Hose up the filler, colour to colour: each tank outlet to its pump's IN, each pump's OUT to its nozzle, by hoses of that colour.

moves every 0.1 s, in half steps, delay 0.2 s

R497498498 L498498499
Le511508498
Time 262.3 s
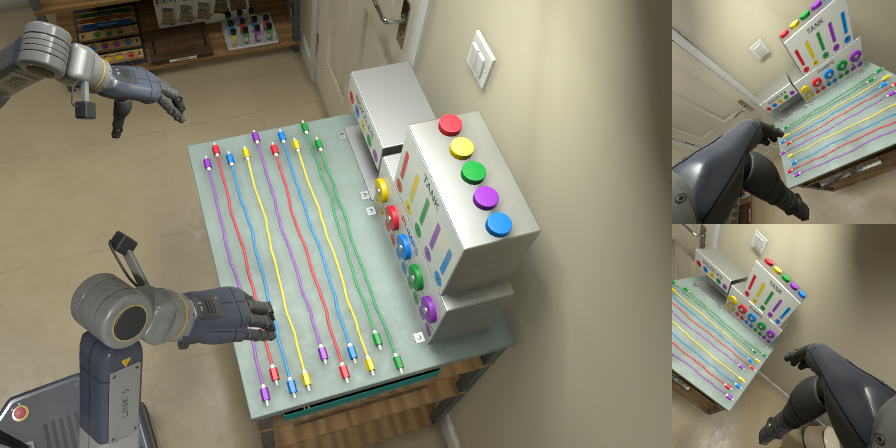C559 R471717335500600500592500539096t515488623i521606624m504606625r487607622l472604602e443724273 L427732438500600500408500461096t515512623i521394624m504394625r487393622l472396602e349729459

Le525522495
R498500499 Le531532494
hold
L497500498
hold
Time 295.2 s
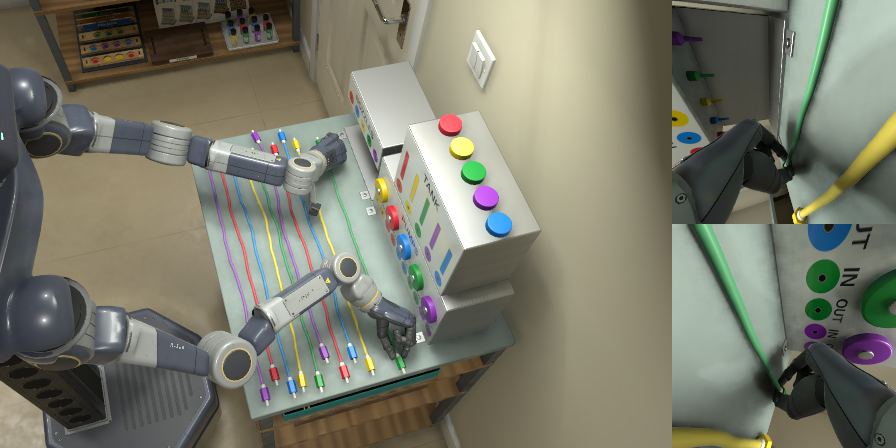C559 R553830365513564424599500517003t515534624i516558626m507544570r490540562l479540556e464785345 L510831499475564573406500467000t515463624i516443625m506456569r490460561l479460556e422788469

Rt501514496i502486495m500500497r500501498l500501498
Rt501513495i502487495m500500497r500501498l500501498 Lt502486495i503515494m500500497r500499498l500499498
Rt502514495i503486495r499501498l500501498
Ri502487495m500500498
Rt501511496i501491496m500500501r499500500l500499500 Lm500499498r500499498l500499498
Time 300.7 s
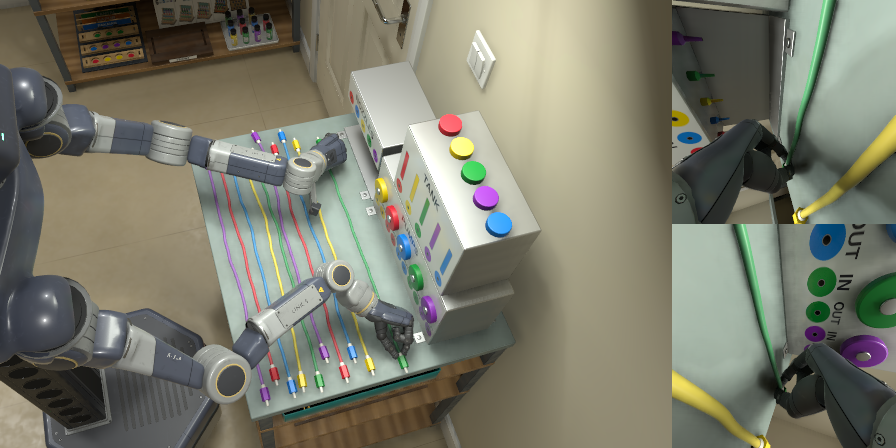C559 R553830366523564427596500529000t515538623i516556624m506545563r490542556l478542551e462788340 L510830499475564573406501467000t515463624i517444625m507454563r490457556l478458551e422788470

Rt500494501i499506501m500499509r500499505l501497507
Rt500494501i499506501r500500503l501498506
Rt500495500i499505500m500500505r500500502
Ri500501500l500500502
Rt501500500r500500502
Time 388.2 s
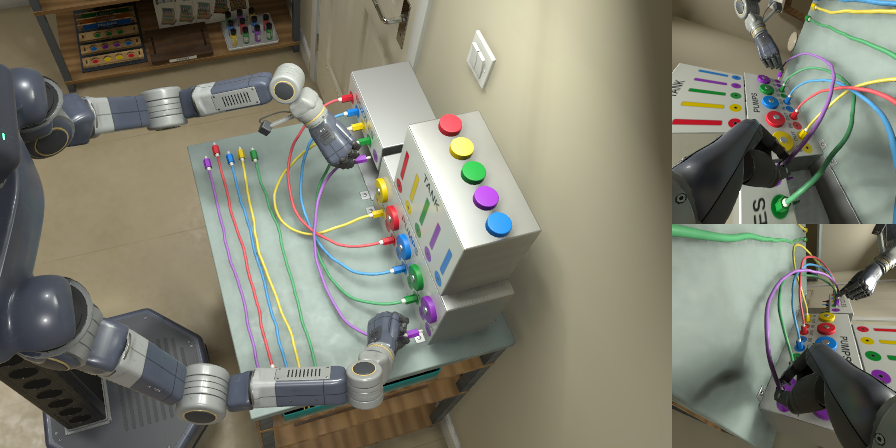C559 R553820371568570521471500596000t513537625i516556627m507545564r490543557l478542552e454795332 L523794466552582523460499592000t509459624i517444627m507455564r490458557l478459552e419779486

R513496504 L510498507
R513498504 L511498506
R515498505 L515498505
R515496505 L517498505500500500500
R511496504t502511497i502488496m500500501 L513498504t506490497
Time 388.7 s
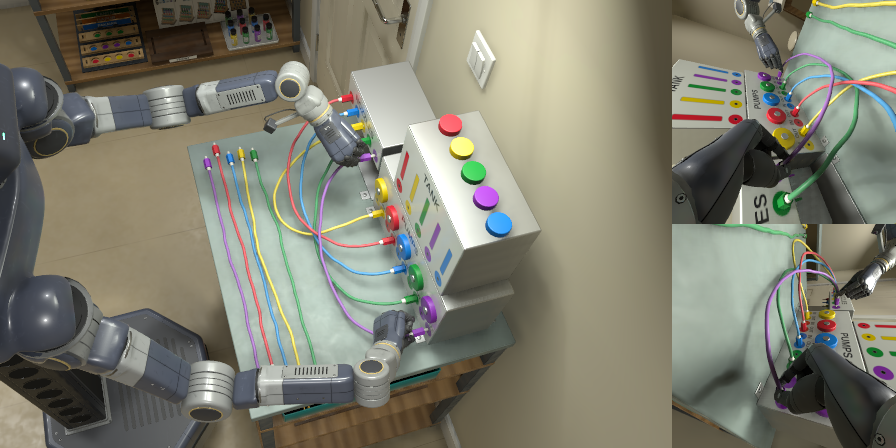C559 R557820372568570521471500596000t513537625i516556627m507545564r490543557l478542552e457793332 L526794468551583523460499592000t509459624i517444627m507455564r490458557l478459552e420777485

Rt502513496i502486495m499500500r500500499 Lt506488496i501513495
Rt502515495i503485494m500500499 Lt506486496i502515495m500500499r500499499
Rt502516495i503483494l500500499 L507500504t506484495i502516494l500499499
Rt502518494i503482493 Lt506482494i502517493
Rt502519493i503480492 Lt506481493i502518492
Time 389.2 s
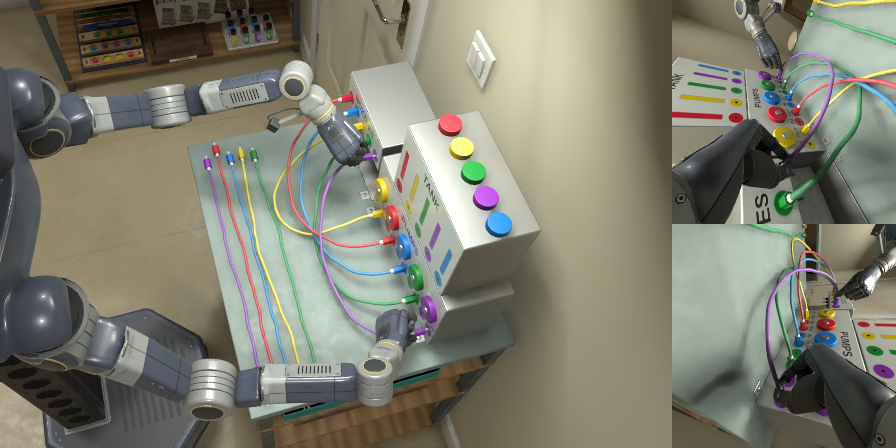C559 R557819372568570521471500596000t515537625i517556626m506545563r490543557l478541552e459791333 L528794468551583523461499592000t511461625i518446626m507455563r490457557l478459552e422775484

hold
hold
R504500501500500500500
R508500502t502526489i503474488 L506500502t506475489i502525488
R514500502t504532485i505467483 L513500506t507468485i504531483
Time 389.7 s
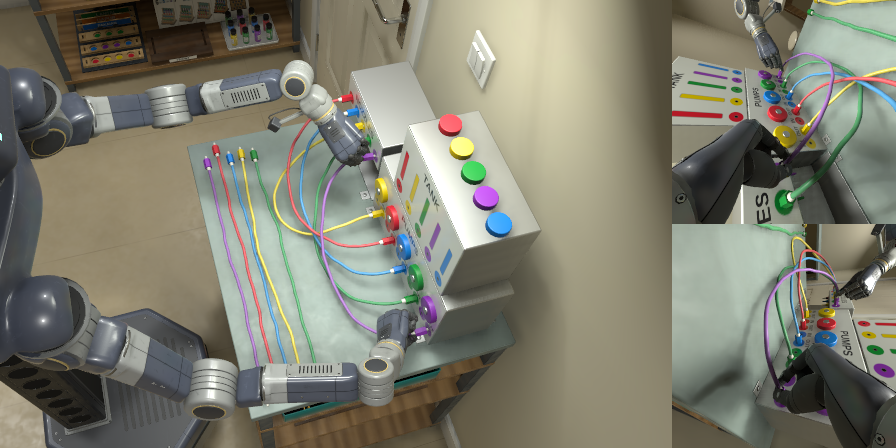C559 R558819372568570521471500596000t515538625i518556627m507545563r490543556l478541551e459791333 L528794468551583523461499592000t512460625i519446626m507455563r490457556l478458551e423775485

R520498504t503533484i505466482 L520500509t507467484i504532483
R527498507t504533484 L528500511
R533500508 L534502511
R537500508 L540502513
R539502508 L542502513
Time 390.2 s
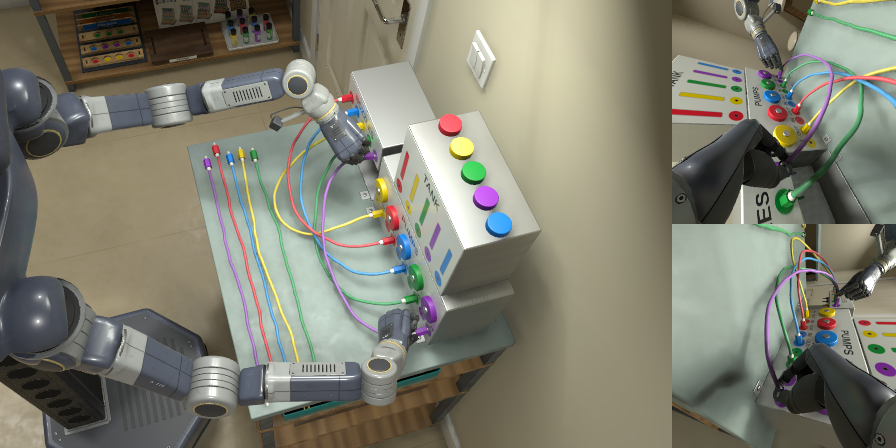C559 R559819373567571521470500595000t516538625i517555626m507545563r490543556l478541551e461788334 L529794468550583523461499592000t512460625i518448626m507455563r490457556l478458551e424773484

R534506507
hold
hold
hold
hold
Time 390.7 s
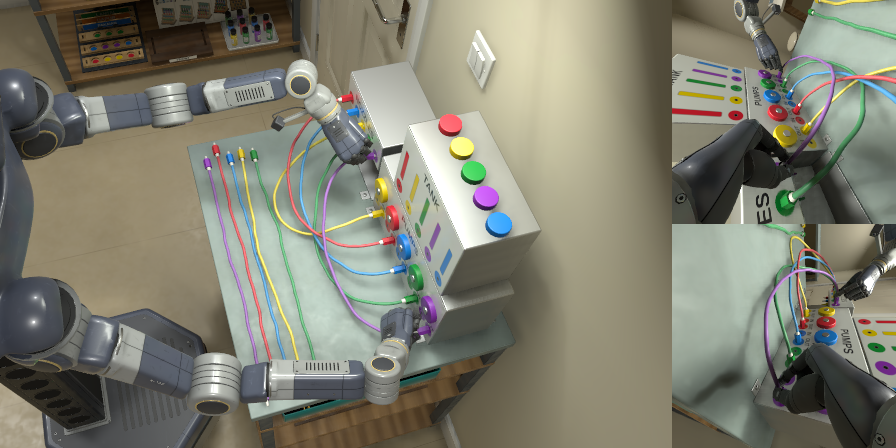C559 R560819373567571522470499595000t516538625i517555626m507545563r490543556l478541551e463786334 L530794468550584522461499592000t513461625i518450625m507455563r490457556l478458551e426772482

hold
L538500514
L539498510
L539498508
L542498507
L542496507
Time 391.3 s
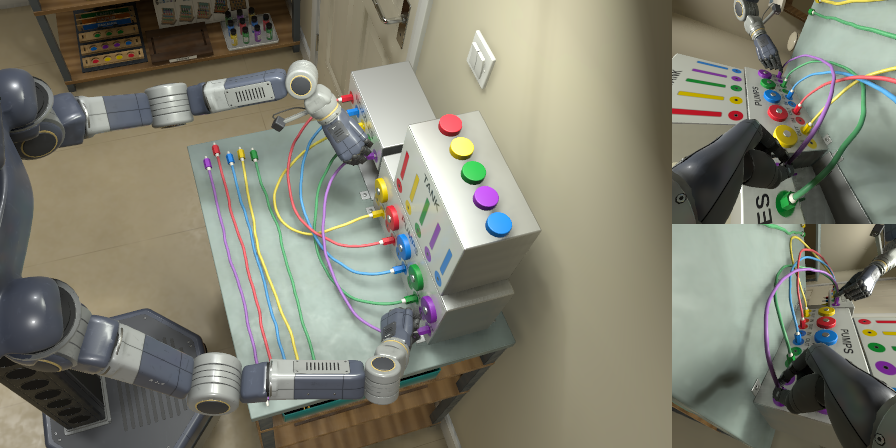C559 R560819373567571521470500595000t516538625i517555626m507545563r490543556l478541551e463785334 L530794468550584523461498592000t514462625i518451625m507455563r490457556l478458551e427772482

L541496509
hold
hold
hold
hold
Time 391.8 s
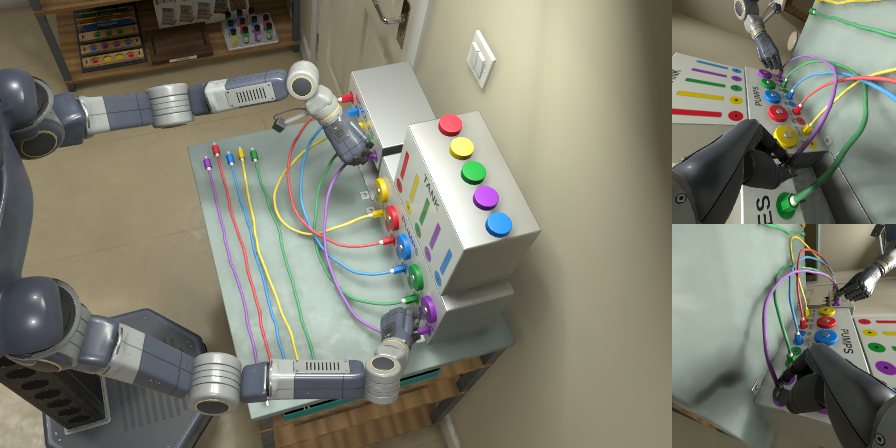C559 R560819373567571521470500595000t517538625i517555626m507545563r490543556l478541551e464785334 L530794467549584523461498592000t514464626i518453624m507455563r490457556l478458551e427771482

L530498505
L518498497
L510498495
L508500494
L516498497
L525498502t505463483i505526485
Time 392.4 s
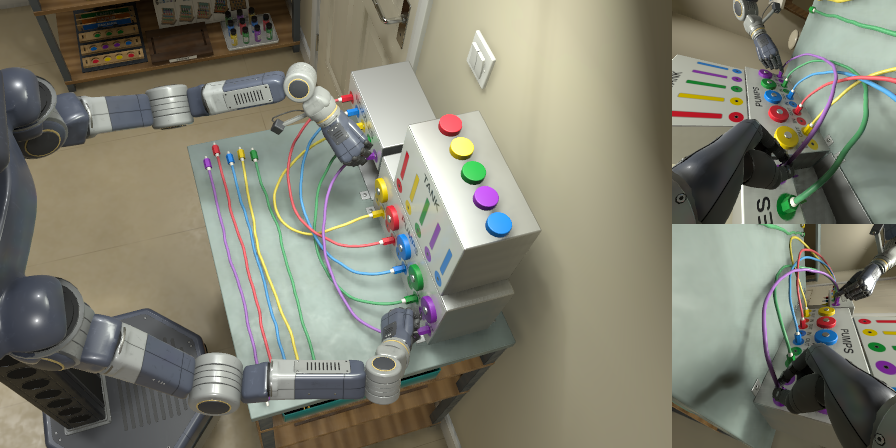C559 R560819373566572521470499595000t517538625i517555626m507545563r490543556l478541551e463786334 L530794467551583523460499592000t514464626i518452624m507455563r490457556l478458551e425773482

L532498506
R534504505 L539498508
L539498510
L538498512i505525485
hold
